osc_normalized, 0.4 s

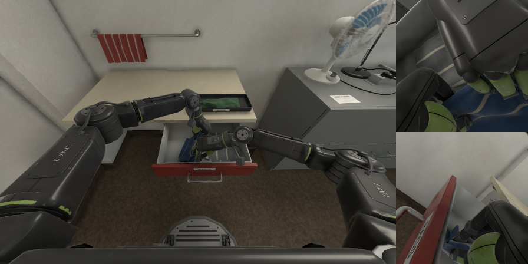R 408 -2 728, 2 38 -93, 0 93 38, 0, tips 16 37 126, 22 52 126, 3 52 126, -12 47 122, -27 49 109. L 512 4 729, -1 37 -93, 0 93 37, 0, tips 14 -38 123, 17 -54 126, 5 -52 125, -12 -47 122, -28 -49 109. Base. Head 0 49. Camera 101 -1 1247, 66 0 -75, 0 -100 0

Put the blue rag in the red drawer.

[0.001, -0.076, -0.117, 0.039, -0.001, 0.000, 1.00, 0.002, 0.007, -0.001, 0.000, 0.000, 0.000, 0.000, 0.000, 0.000, 0.000, 0.000, 0.000, 0.000, 0.000, 0.000, 0.002, -0.073, -0.118, 0.042, 0.006, 0.000, 1.00, 0.000, 0.000, 0.000, 0.000, 0.000, 0.000, 0.000, 0.000, 0.000, 0.000, 0.000, 0.000, 0.000, 0.000, 0.000, 0.000, 0.000, 0.000, 0.000, 0.000]
